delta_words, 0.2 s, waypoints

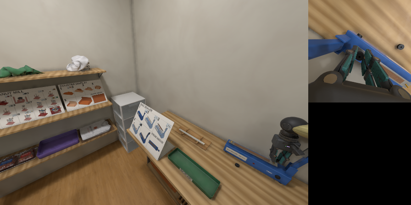R 720 555 402, 10 99 -5, -85 11 51, 22. Camera 688, 0 43 90, 100 0 0

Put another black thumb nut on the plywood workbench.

R left 31 up 8 near 9 tipaway 1 cw 18 close 7
